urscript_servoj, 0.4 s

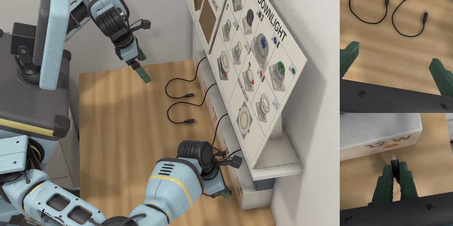R joints 123 49 -94 102 -110 73 -123, 611 -256 50, 43 0 -90, 0 -100 0, 12. L joints 138 46 -78 130 90 -98 84, 438 173 198, 42 0 -91, 0 -100 0, 110. Torso joints 357. Camera 375 -941 1067, 9 71 -70, 99 -16 -3
servoj([2.1522, 0.8575, -1.6345, 1.7856, -1.9131, 1.2746, -2.1537]) # right
rq_move(228) # right
servoj([2.4072, 0.8045, -1.3611, 2.2707, 1.5766, -1.7181, 1.4580]) # left
rq_move(0) # left
set_torso([0.357])

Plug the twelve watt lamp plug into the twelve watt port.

servoj([2.1399, 0.8357, -1.6329, 1.7367, -1.9428, 1.2396, -2.1762]) # right
rq_move(255) # right
servoj([2.4068, 0.8040, -1.3615, 2.2699, 1.5761, -1.7180, 1.4575]) # left
